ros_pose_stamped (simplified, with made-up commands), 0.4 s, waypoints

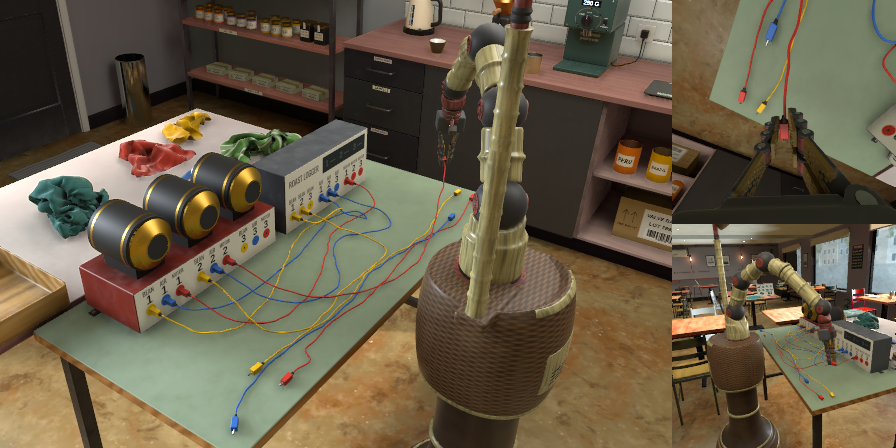R 475 -538 165, 10 -14 -98, 79 61 0, 13. Base. Camera -507 1333 1135, 53 -68 -51, -78 -62 1
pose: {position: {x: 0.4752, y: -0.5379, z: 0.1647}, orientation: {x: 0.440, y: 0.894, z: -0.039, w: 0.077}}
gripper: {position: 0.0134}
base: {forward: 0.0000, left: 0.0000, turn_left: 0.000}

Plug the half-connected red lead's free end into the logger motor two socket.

pose: {position: {x: 0.5952, y: -0.4806, z: 0.1657}, orientation: {x: 0.233, y: 0.968, z: -0.020, w: 0.085}}
gripper: {position: 0.0000}
base: {forward: 0.0002, left: 0.0000, turn_left: 0.000}
